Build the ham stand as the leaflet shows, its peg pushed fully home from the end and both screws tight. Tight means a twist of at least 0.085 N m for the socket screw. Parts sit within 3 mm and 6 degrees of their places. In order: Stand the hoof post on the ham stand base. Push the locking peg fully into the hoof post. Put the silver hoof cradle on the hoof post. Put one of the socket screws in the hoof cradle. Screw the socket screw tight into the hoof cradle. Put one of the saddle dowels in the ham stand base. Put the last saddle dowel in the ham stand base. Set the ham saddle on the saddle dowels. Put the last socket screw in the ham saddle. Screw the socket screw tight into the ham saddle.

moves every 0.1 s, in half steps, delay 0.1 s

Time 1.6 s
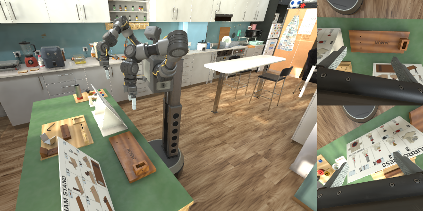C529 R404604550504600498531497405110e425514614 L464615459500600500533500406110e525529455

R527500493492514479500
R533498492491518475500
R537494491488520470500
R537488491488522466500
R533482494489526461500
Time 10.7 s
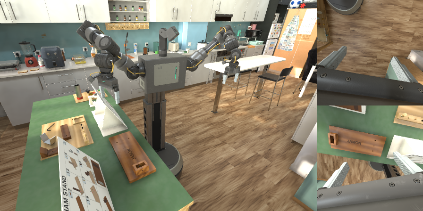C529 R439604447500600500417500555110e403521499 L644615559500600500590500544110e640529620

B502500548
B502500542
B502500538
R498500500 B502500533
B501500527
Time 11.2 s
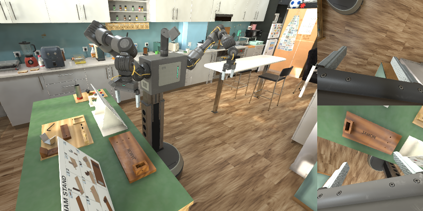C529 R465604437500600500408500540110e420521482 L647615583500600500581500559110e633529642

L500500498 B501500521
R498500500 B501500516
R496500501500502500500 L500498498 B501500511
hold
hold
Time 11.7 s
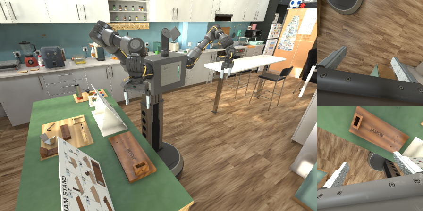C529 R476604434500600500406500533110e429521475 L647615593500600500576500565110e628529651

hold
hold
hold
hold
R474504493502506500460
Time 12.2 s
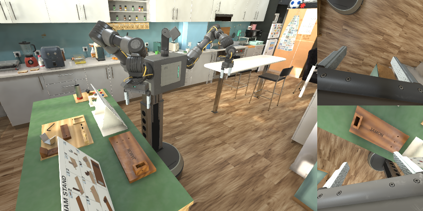C529 R476604434500600500406500533110e429521475 L647615593500600500576500565110e628529651

R442510484504516499460
R408518476506524497460
R383524473506530497500
R372532477507536497473e441528521
R367536486507538497500e444524527
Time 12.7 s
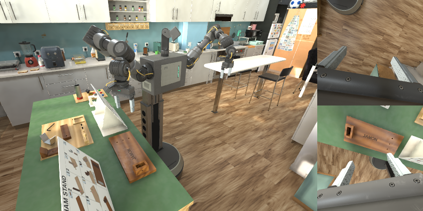C529 R457608429503600504413501550073e419526477 L647615593500600500576500565110e628529651

R369540498507540497500e440530529
R373542507506540497500e447524534
R372546514505542495500e450524538
R371548520505542495500
R375550527507544493500
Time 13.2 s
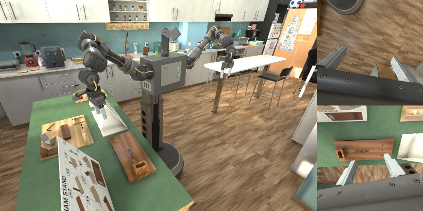C529 R425618430510599508435501576068e405533484 L647615593500600500576500565110e628529651

R378552533507544493500
R381556536505544493500
R383556540505544493500
R386556546502544491500
R387558550502546491500
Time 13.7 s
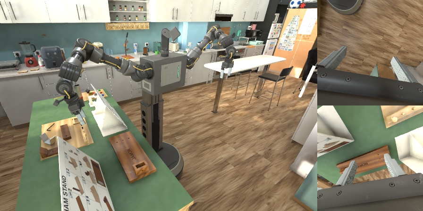C529 R395632439521597507468500595068e392544494 L647615593500600500576500565110e628529651

R389560551502546491500
R392560553502546491500
R395560556501546492500
R397562560498548490500
R398562566498548490500
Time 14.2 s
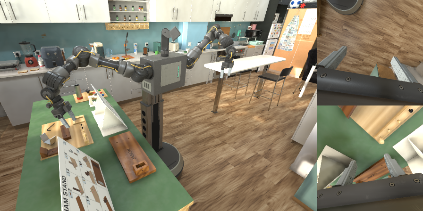C529 R368647452531595498508500600068e382556504 L647615593500600500576500565110e628529651

R403562567498548490500
R403564571496550491500
R409564570496552491500
R416562573494550491500
R426560571494548491500
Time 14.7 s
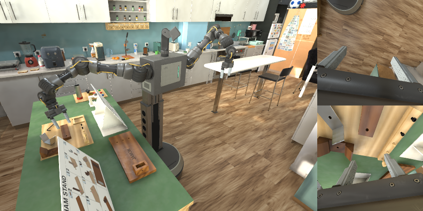C529 R344663469536591480549500587068e375573514 L647615593500600500576500565110e628529651

R438556571493548493500
R449550566493548493500
R462542560495542495500
R476532547495534497500
R489518528498520498500
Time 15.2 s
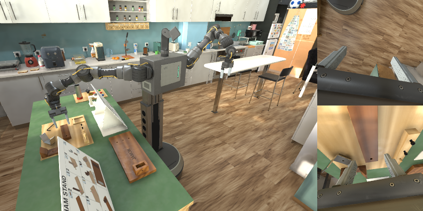C529 R331676486530587461579500561068e372590526 L647615593500600500576500565110e628529651

R496506511
hold
hold
R500500500500500500500
R500508500
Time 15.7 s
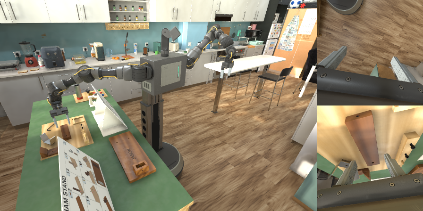C529 R330678488528587459582500557068e372593531 L647615593500600500576500565110e628529651

R500522500
R500536500
R500546498
R500546498e504540479
R500540500
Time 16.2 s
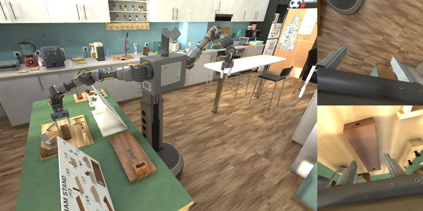C529 R330685488529586459582500557068e372598529 L647615593500600500576500565110e628529651

R500528500
hold
R500502500
hold
R500500500500500500460
R500500500500500500460
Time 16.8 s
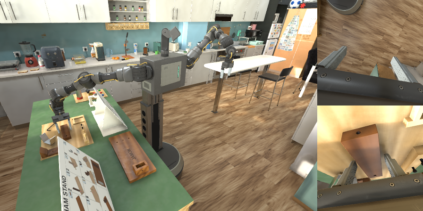C529 R330690488528587459582500557068e373603526 L647615593500600500576500565110e628529651

R500500500500500500460
R500500500500500500460
R500500500500500500490
R500500500500500500490
R500500500500500500490
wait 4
R500464500
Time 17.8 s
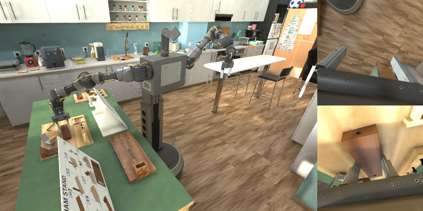C529 R330690488528587459582500557050e373603526 L647615593500600500576500565110e628529651

R504430501500498502500
R525416505505484505500
R552422507512468510500
R575432498517452517500
R585438488518442521500
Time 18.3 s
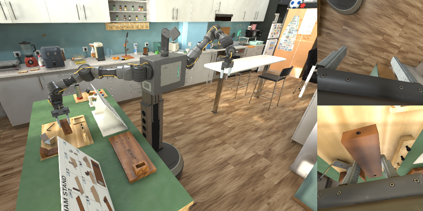C529 R334676489529589466576501565050e372589534 L647615593500600500576500565110e628529651

R589442475519436525500
R583444466517436525500
R581444456513436528500
R578444449509438529500
R575444441505438529500
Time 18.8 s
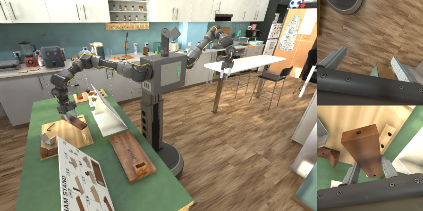C529 R355661482518598493532501595050e375566534 L647615593500600500576500565110e628529651

R573446435502438530500
R574448429498436531500
R576450425496436531500e519458452
R577454421491438530500
R580454414487438529500
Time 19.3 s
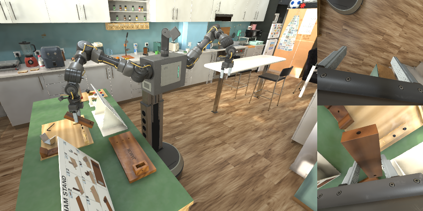C529 R374648466491600497478501598050e381550522 L647615593500600500576500565110e628529651

R582458414485438527500
R585460411482436526500
R589464410478436524500
R593468411475438521500
R599472410473438519500
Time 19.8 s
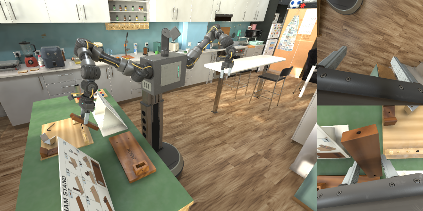C529 R394638444475593474430501571050e386545509 L647615593500600500576500565110e628529651

R604478412472438515500
R608486415472438511500e494546454
R613492420471438509500
R620498425469440506500
R625504428468440502500
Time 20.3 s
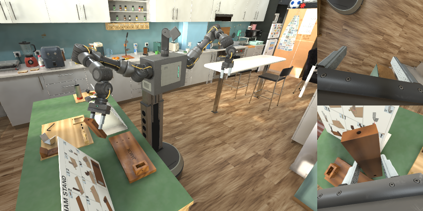C529 R421633422486580442403501524050e386553496 L647615593500600500576500565110e628529651

R627514438469444500500
R630522445471446497500
R628532458475450495500
R628540464477454494500
R623546473480458492500
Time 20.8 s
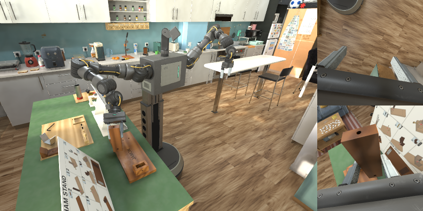C529 R453637407519563425403500476050e385571484 L647615593500600500576500565110e628529651

R615548483482464491500
R592540489486472492500
R562530495489480496500
R532516498
R510504500498496498500
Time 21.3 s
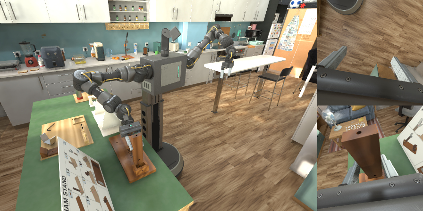C529 R478647402543551425413500450050e391584471 L647615593500600500576500565110e628529651

hold
hold
R500500500
hold
hold
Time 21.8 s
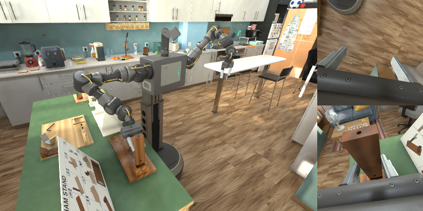C529 R480648402545550426414500448050e392585471 L647615593500600500576500565110e628529651

R502500500
hold
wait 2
R500502502
R498506502
R498510502
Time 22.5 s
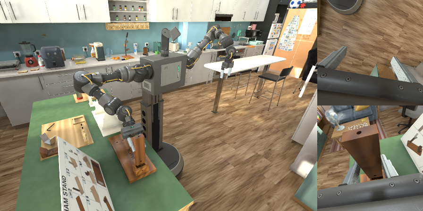C529 R480648402545550426414500448050e392585470 L647615593500600500576500565110e628529651

R498510500
R498512500
R498512502
R500512502
R500510500
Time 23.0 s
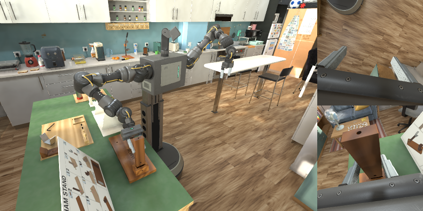C529 R480651402545550426414500448050e393586470 L647615593500600500576500565110e628529651

R500510500
R500512500
R500512500
R500512500
R500510502
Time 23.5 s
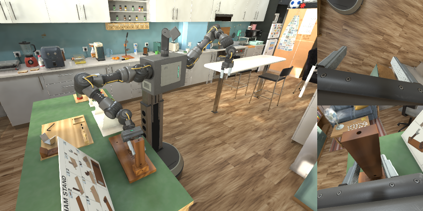C529 R480655402545550426414500448050e394587469 L647615593500600500576500565110e628529651

R500512502
R500512500
R500512500
R500510500
R500510500
